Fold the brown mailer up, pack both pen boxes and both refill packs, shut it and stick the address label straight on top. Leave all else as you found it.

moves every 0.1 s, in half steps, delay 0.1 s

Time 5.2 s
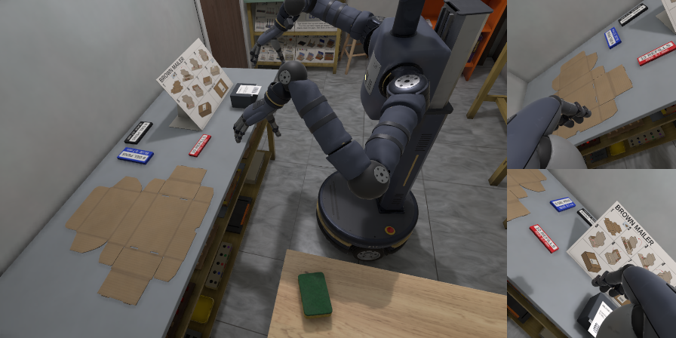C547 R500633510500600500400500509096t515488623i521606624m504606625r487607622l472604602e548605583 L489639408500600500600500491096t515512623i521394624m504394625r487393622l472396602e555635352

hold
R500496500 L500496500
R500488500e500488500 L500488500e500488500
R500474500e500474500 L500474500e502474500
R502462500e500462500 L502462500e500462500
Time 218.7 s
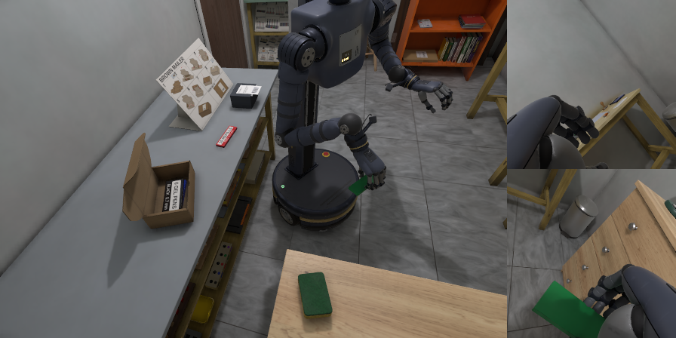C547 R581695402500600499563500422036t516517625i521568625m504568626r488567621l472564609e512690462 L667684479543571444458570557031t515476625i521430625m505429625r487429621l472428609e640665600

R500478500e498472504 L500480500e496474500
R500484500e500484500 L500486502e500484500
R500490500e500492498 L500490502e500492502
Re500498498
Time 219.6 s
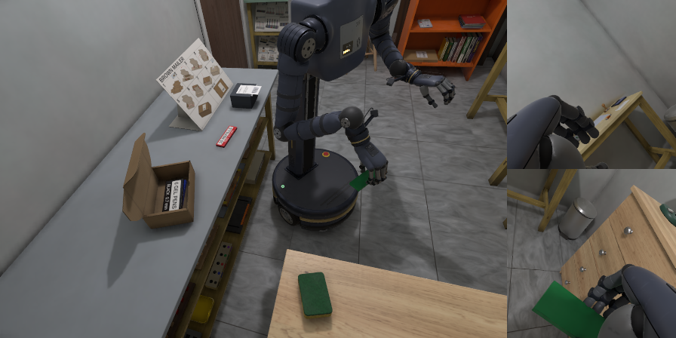C547 R581690402500600499563500422036t516517625i521568625m504568626r488567621l472564609e512683462 L667679479543571444458570557031t515476625i521430625m505429625r487429621l472428609e639658601

R500466500e500466500 L500468500e500466498
R500454500e502456498 L500454500e502456500
R498448500e504458496 L500448500e504456500
R500450500e504458496 L500450500e504458500
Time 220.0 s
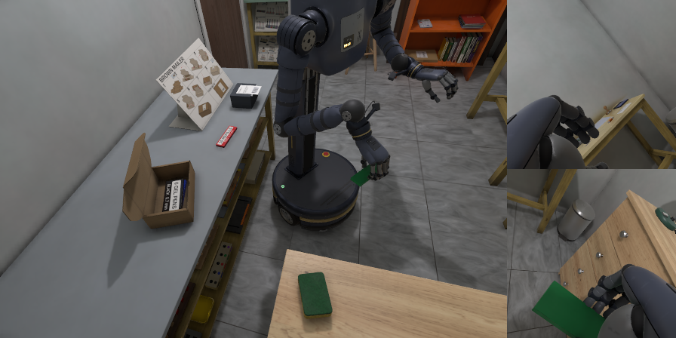C547 R581682402500600499563500422036t516517625i521568625m504568626r488567621l472564609e512677462 L667671479543571444458570557031t515476625i521430625m505429625r487429621l472428609e639652601

R500456500e502458498 L500456500e502458500
R500462500e498458500 L500460500e500460500
R500472500e494460506 L500472500e494464500
Re496476508 L500488500e494480500
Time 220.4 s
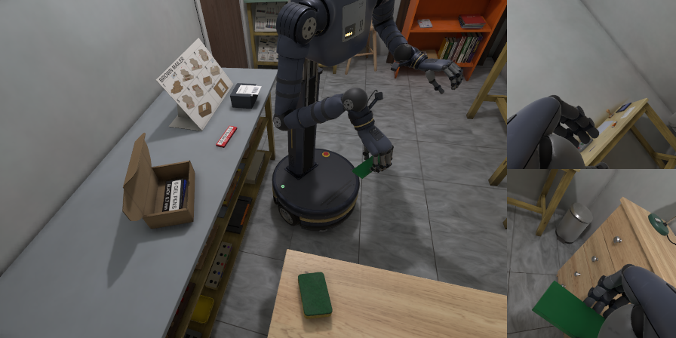C547 R581673402500600499563500422036t516517625i521568625m504568626r488567621l472564609e512668462 L667662479543571444458570557031t515476625i521430625m505429625r487429621l472428609e640643601

hold
hold
R500496500
hold
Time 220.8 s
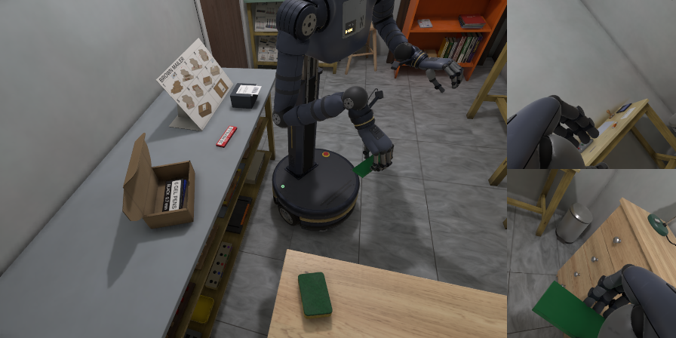C547 R581672402500600499563500422036t516517625i521568625m504568626r488567621l472564609e512665463 L667661479543571444458570557031t515476625i521430625m505429625r487429621l472428609e639640601

hold
B501500497
B503500492
B505500486
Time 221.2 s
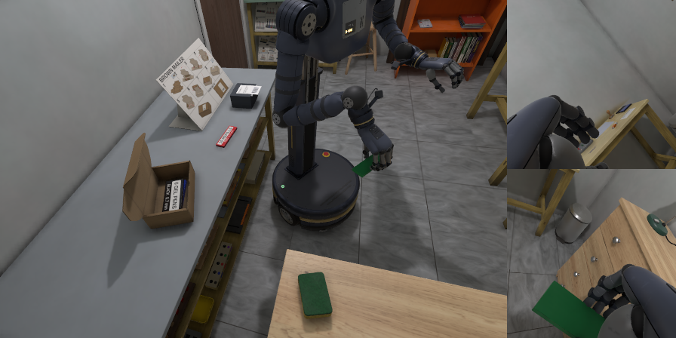C547 R580672401500600499562500421036t516517625i521568625m504568626r488567621l472564609e511665463 L667661478543571444458570557031t515476625i521430625m505429625r487429621l472428609e640640599

L500500498 B507500481
B510500475
R498500500 B512500470
L500500498 B513500465
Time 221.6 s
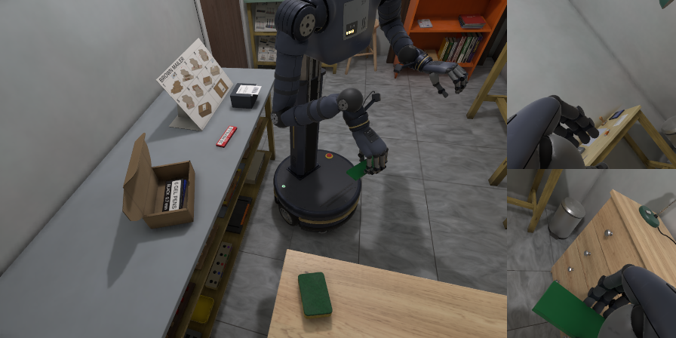C547 R573672397500600499556500417036t516517625i521568625m504568626r488567621l472564609e510665463 L665661467539571441462570560031t515476625i521430625m505429625r487429621l472428609e648640590

B515499460
B517499455
L498500498 B519499452
Rt502525495i500487497m500493498r500496499 B520499448
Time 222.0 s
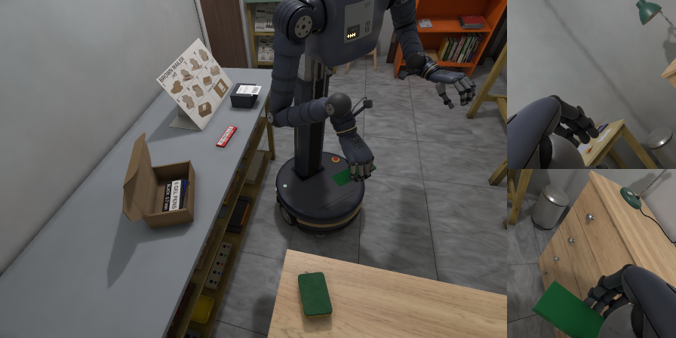C547 R560672390500600499545500411036t516517625i521568625m504568626r488567621l472564609e506665464 L661661447530571436471570565031t515476625i521430625m505429625r487429621l472428609e660641571

B522499443
R498500500 B523499438
B525498435
B526498431
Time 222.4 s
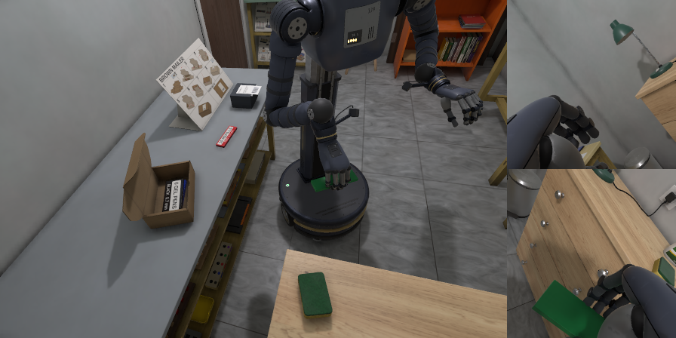C547 R544672384500600499530500405036t517517625i522569626m504568626r488567621l472564609e503665465 L652661424520571432481570568031t515476625i521430625m505429625r487429621l472428609e669641551

Rt500524494i499486496 B528498430
B529498427
B529498424
R498500500 B530498421
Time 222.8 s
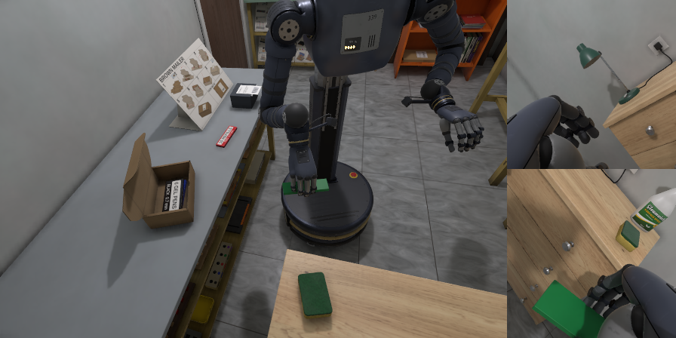C547 R520672380499600500508500400036t517517625i522569626m504568626r488567621l472564609e498665469 L635661395505571430497570571031t515476625i521430625m505429625r487429621l472428609e679641516

L498498500 B531497419
B532497417
B532497418
B533497417
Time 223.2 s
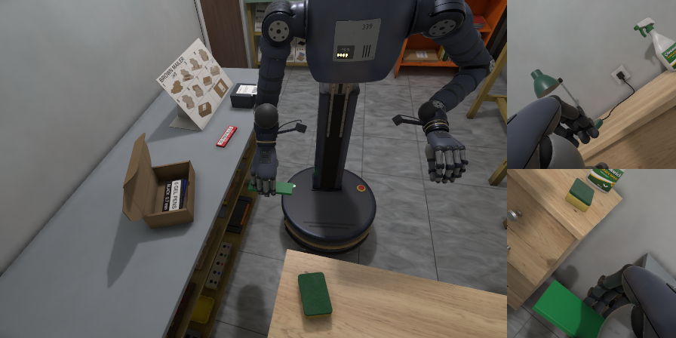C547 R493672382499600500483500401036t517517624i522569626m504568626r488567621l472564609e493665474 L607661368487571431515570570031t515476625i521430625m505429625r487429621l472428609e681641475

Rt499524495 B533497416
B533497416
B532497416
B532497416
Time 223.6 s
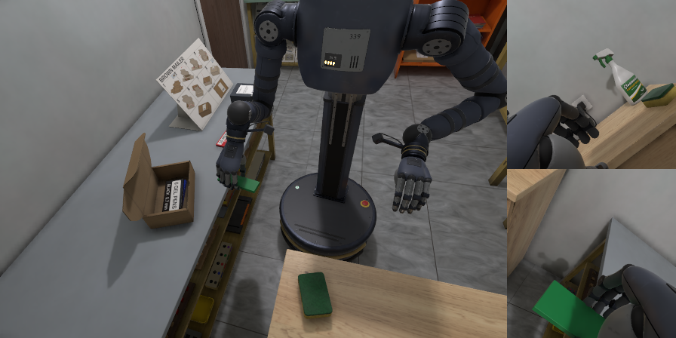C547 R463672393499600500455500411036t516517625i522568626m504568626r488567621l472564609e489665481 L568661346467571438534570562031t515476625i521430625m505429625r487429621l472428609e668641422

B532497417
B532497418
B531497419
B531497421
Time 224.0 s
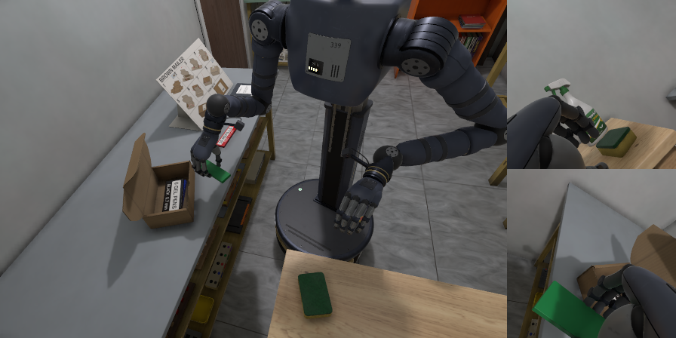C547 R442672407499600500436500423036t516517625i522568626m504568626r488567621l472564609e488665486 L535661338454571446547570553031t515476625i521430625m505429625r487429621l472428609e652641394

B530497424
B529497426
B527497429
B526497432
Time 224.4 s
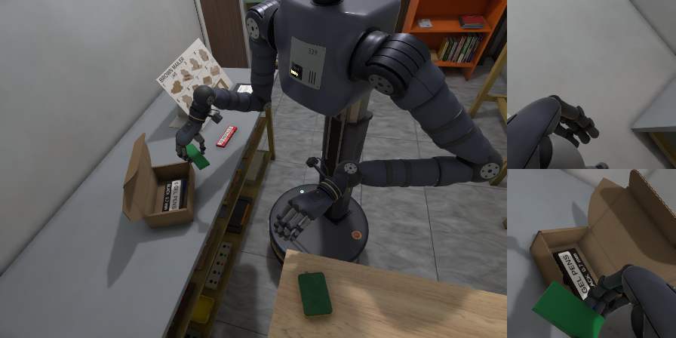C547 R425672426499600500420500440036t516517625i522568626m504568626r488567621l472564609e488665493 L499661337443571459558570541031t515476625i521430625m505429625r487429621l472428609e625641364

B525498436
B524498440
B522498443
B521498447
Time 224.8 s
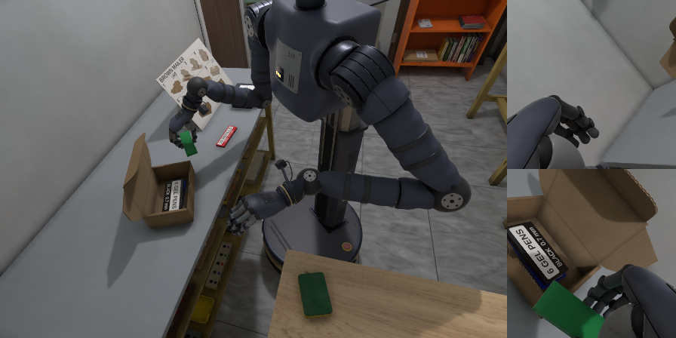C547 R413672448500600500409500459036t516517625i522568626m504568626r488567621l472564609e490665499 L466661345435571472566570527031t515476625i521430625m505429625r487429621l472428609e591641341

R500498500 L502500500 B519498451
B517498456
B516498460
B514498465
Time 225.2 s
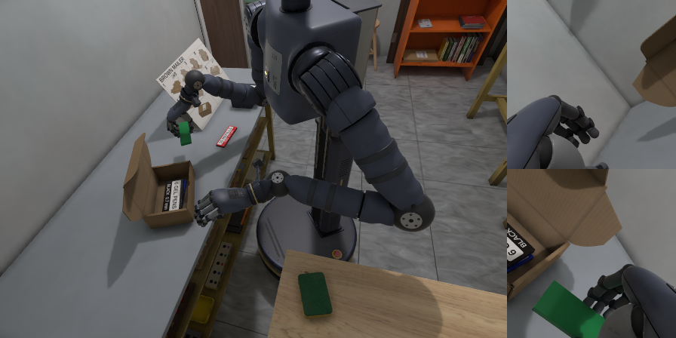C547 R409672461500600500404500471036t516517625i522568626m504568626r488567621l472564609e491665502 L448661352432571481569570518031t515476625i521430625m505429625r487429621l472428609e574641333

R500500498 B512499471
B510499475
B508499479
B505499484
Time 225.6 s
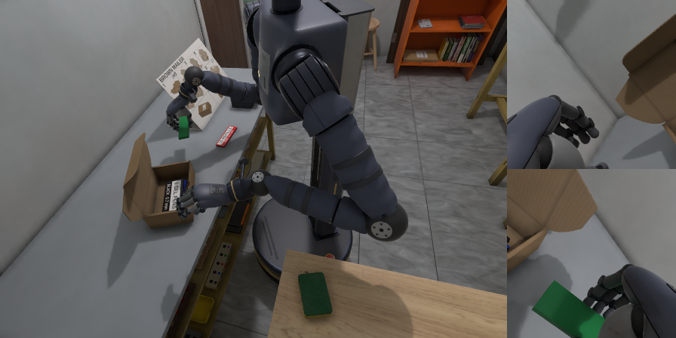C547 R406672471500600500402500480036t516517625i522568626m504568626r488567621l472564609e492665504 L435661359431571487570570511031t515476625i521430625m505429625r487429621l472428609e556641327

L502498498 B503499489
L504498498 B502499492
hold
hold
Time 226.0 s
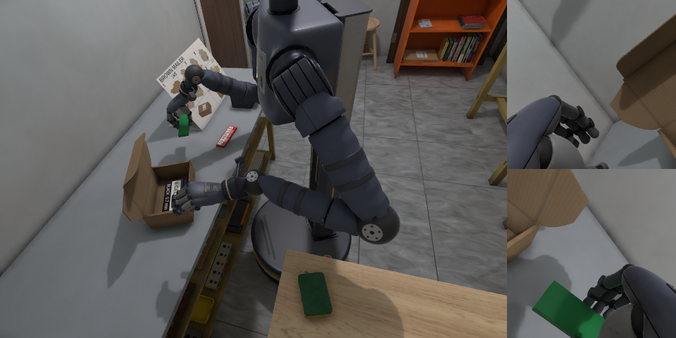C547 R406672473500600500402500482036t516517625i522568626m504568626r488567621l472564609e492665504 L433661360431571489570570510031t515476625i521430625m505429625r487429621l472428609e553640326

R500500492 B500500500
R497502454e480498500
R492506412500502500500e458498493
R490508394500504500500e448498479
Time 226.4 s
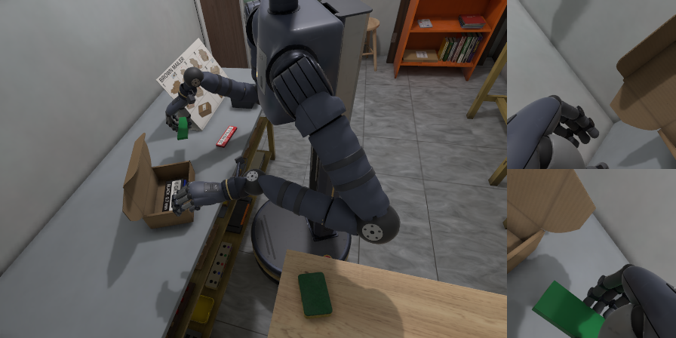C547 R405673463500600501402500483036t516517625i522568626m504568626r488567621l472564609e488665503 L433661360430571488570570510031t515476625i521430625m505429625r487429621l472428609e553640326

R492508390e440496475
R492508390498502500500t499524495r500496498e432490479
R492508392498504500500e424484477
R492508392e421478470
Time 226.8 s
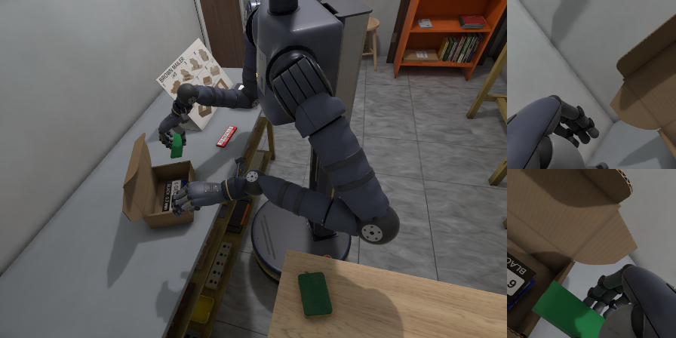C547 R403675439500600500401500486036t516517625i522568626m504568626r487566621l472564609e473663498 L433661360431571489570570510031t515476625i521430625m505429625r487429621l472428609e553640326

R492508392500502500500e421474462
R494510396t500524494r500499500e429472457
R496512402498502500500e451480441
R498514408e477490432
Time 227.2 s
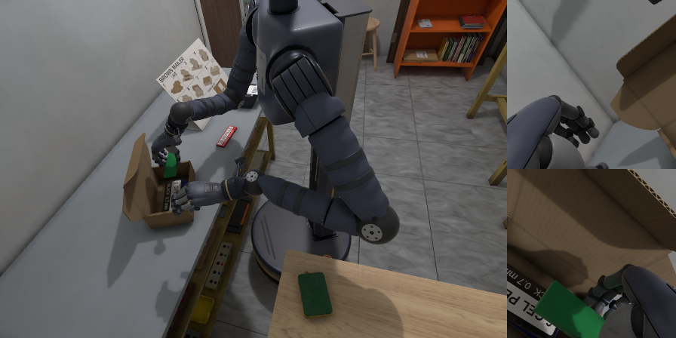C547 R402677419500600501401500487036t515517624i522568626m504569626r487565620l472564609e461659491 L433661360431571489570570510031t515476625i521430625m505429625r487429621l472428609e553640326

R500520416
R499540438
R499558462t502524495m500492497
R498564484
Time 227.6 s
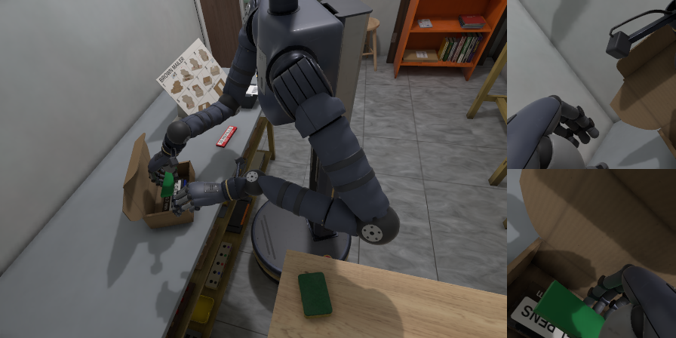C547 R401686402500600501401500487036t514517624i522568626m504569626r487566620l472564609e459657477 L433661360431571489570570510031t515476625i521430625m505429625r487429621l472428609e553641326

R498558496
R500546500
R502534500
R500518500
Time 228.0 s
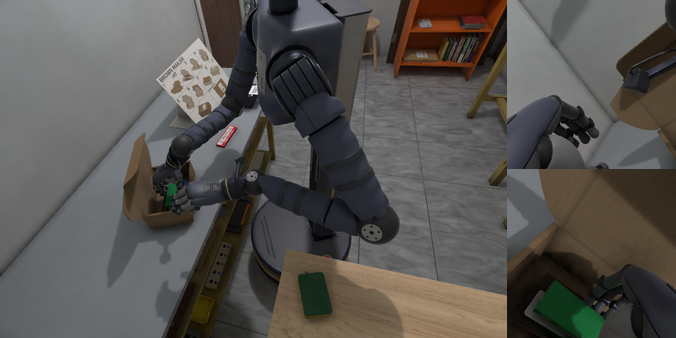C547 R401695401500600500401500487036t515517624i522568626m504569626r487565620l472564609e461659477 L433661360431571489570570510031t515476625i521430625m505429625r487429621l472428609e553640326

Rt502524495r500500501
hold
hold
R500500500500500500500t503525495m500492497r500501502
hold
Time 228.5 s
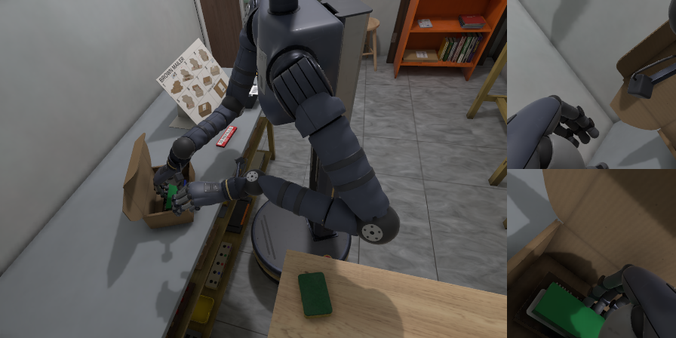C547 R401696401499600501401499487036t515517624i522568626m504568626r487565619l472564609e461659477 L433661360431571489570570510031t515476625i521430625m505429625r487429621l472428609e553640326

hold
hold
R500500500500500500500
hold
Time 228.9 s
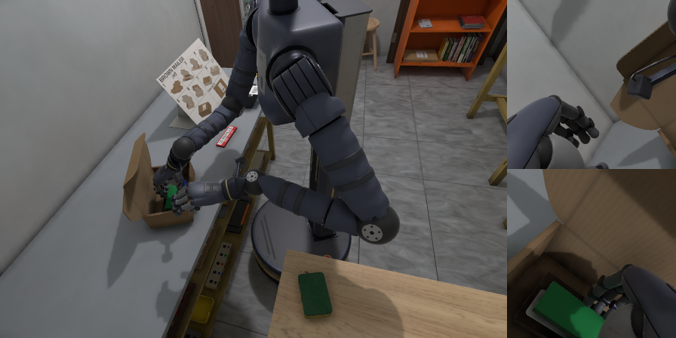C547 R401696401498600501401499487036t516517625i522569626m504568626r487565620l472564609e461659476 L433661360431571489570570510031t515476625i521430625m505429625r487429621l472428609e553640326

hold
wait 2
Rt501512498i499493498m500496498r500500501
R502504502496500498500t501500500i500499500m500499500r500499500
R502504502496500496500t500499500i500501500m500501500r500502500l500502500
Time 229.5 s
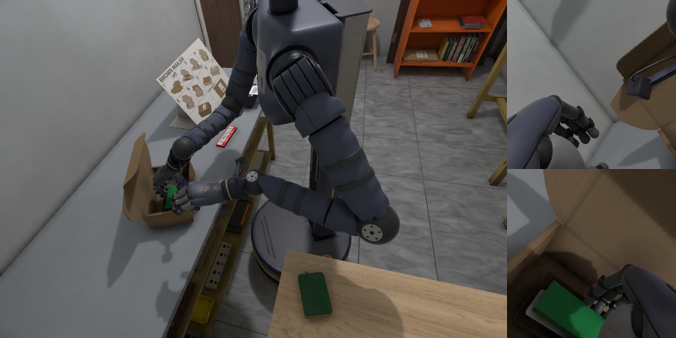C547 R401696401499600501401499487038t516516625i522569626m504569626r487565620l472564609e461659477 L433661360431571489570570510031t515476625i521430625m505429625r487429621l472428609e553640326

R502504502t500498500i500503500m500503500r500503500l500503500
Rt500497500i500504500m500504500r500505501l500505500
Rt500494499i500510499m500511499r500509501l500511500
Rt500488499i500516499m500517499r500518502l498523500
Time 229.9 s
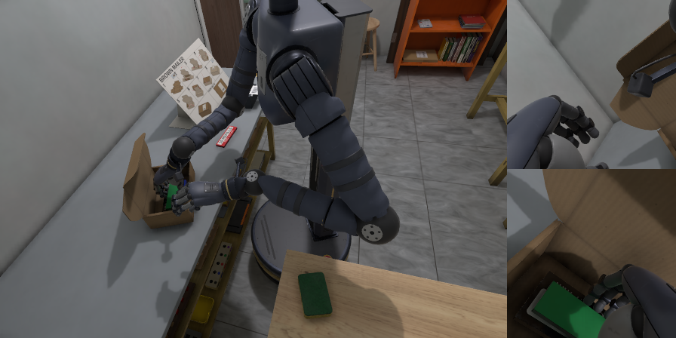C547 R401696401500600500401500487044t516513625i522573626m504573626r487568620l472568609e462659477 L433661360431571489570570510031t515476625i521430625m505429625r487429621l472428609e553640326

Rt499490500i499515500m500516499r500519501l499521499
Rt499495500i499509500r500515501l501513498
Rm500503500r500507500
Rt500501500r500502500
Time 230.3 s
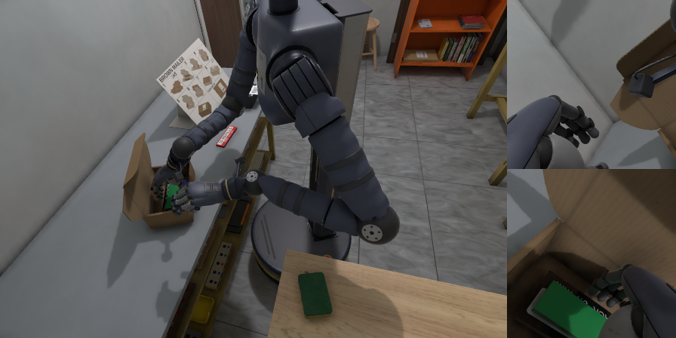C547 R401696401500600500401500487071t515503624i521589625m503590625r487589622l472588609e462659477 L433661360431571489570570510031t515476625i521430625m505429625r487429621l472428609e553640326

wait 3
R500498500
hold
R502474502
R504430504
R506412522
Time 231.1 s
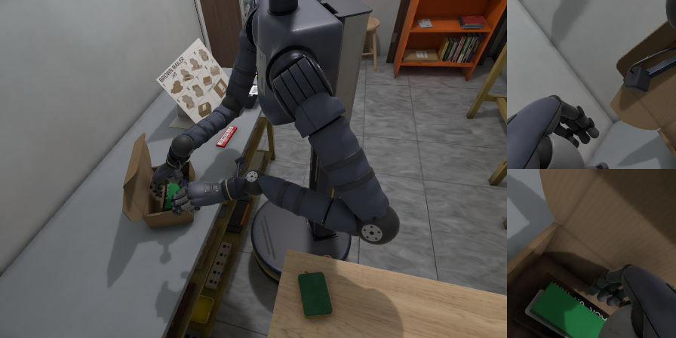C547 R402689402500600500401500487070t515504624i521589625m503590625r487590622l473588609e461658477 L433661360431571489570570510031t515476625i521430625m505429625r487429621l472428609e553640326

R505426556
R512454586502504500500
R524482600500508500500e520512580
R538504605500512500500e536514587
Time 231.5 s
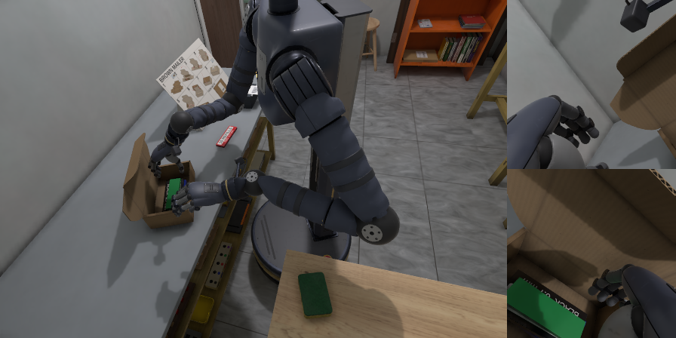C547 R404678415499600500401499489070t515504624i521589625m503590625r487590622l473588609e461659484 L433661360431571489570570510031t515476625i521430625m505429625r487429621l472428609e553640326

R552516601500516498500e554514583
R560520595502520498500e565512577
R560520593502522500500e569504577
R560522595500522500500e571498579
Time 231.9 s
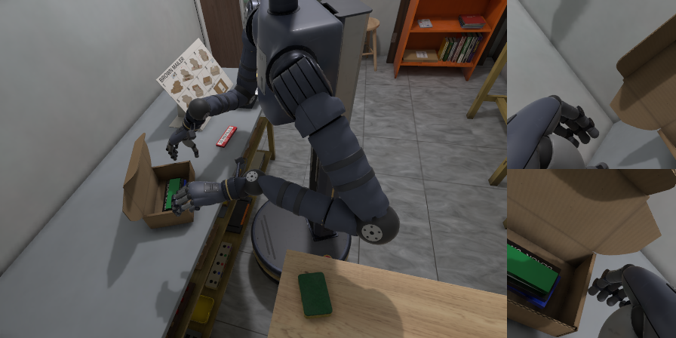C547 R415681437500600500400500502070t515504624i521589625m503590625r487590622l473588609e472662502 L433661360431571489570570510031t515476625i521430625m505429625r487429621l472428609e553640326

R560524597500520498500
R560522595502520498500
R558520593502520500500
R558522593502520500500
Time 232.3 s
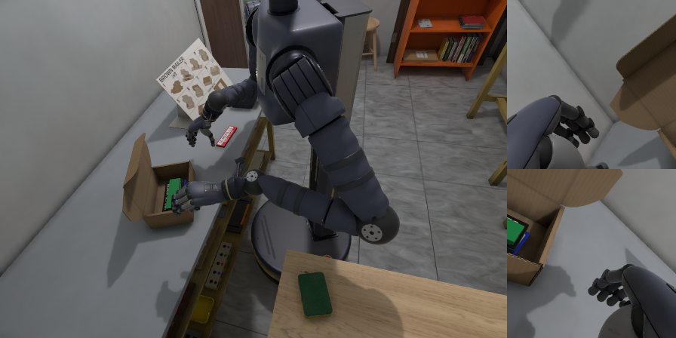C547 R430687460500600500402500519070t515504624i521589625m503590625r487590622l473588609e492658525 L433661360431571489570570510031t515476625i521430625m505429625r487429621l472428609e553641326

R560522595500520500500e570446585
R560522595500520500500e566436585
R558522595500520500500e563426579
R545516573502516498500e545440557
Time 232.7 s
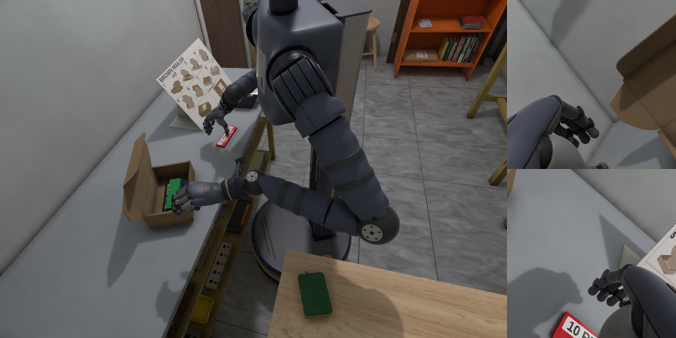C547 R443691481500600499406500534070t515504624i521589625m503590625r487590622l473588609e507644543 L433661360431571489570570510031t515476625i521430625m505429625r487429621l472428609e553641326

R521506532e518472524
R504502506
R500502498500500500500
hold
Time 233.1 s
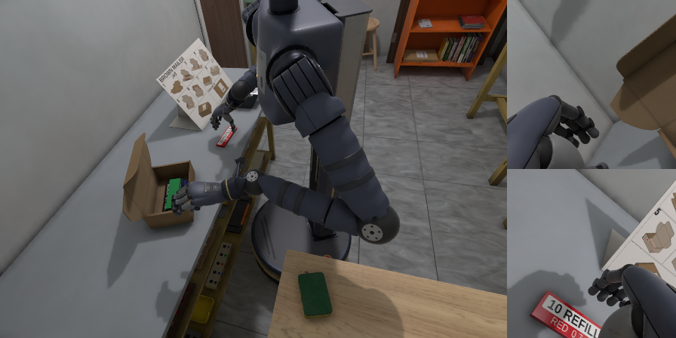C547 R445692485500600500407500537070t515504624i521589625m503590625r487590622l473588609e510640546 L433661360431571489570570510031t515476625i521430625m505429625r487429621l472428609e553640326

R500500500
hold
R500504502t500505500i500495500m501496500r500496500l499498500
R498528508500502500500t500506500m501495500r500495500l499497500
